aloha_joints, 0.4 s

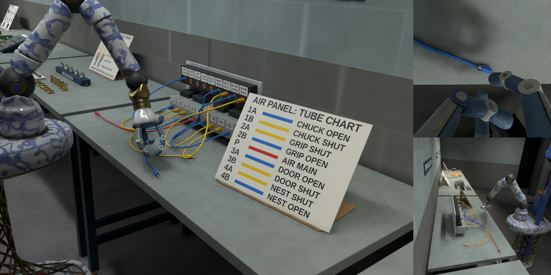R joints 13 32 -20 121 -45 25 108, 379 -318 64, -7 -49 -87, -8 -86 50, 29, tips 0 28 102, 17 9 146, -17 10 147. Torso joints 563. Base. Camera -236 -1452 609, 56 75 -36, 81 -59 2
[0.220, 0.551, -0.356, 2.110, -0.790, 0.434, 1.879, 0.20, 0.000, 0.028, 0.102, 0.017, 0.009, 0.146, -0.017, 0.010, 0.147, 0.563, 0.000, 0.000, 0.000]

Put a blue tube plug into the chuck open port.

[0.037, 0.739, -0.559, 2.081, -0.960, 0.380, 2.233, 0.20, 0.000, 0.028, 0.103, 0.017, 0.009, 0.146, -0.017, 0.009, 0.147, 0.563, 0.000, 0.000, 0.000]
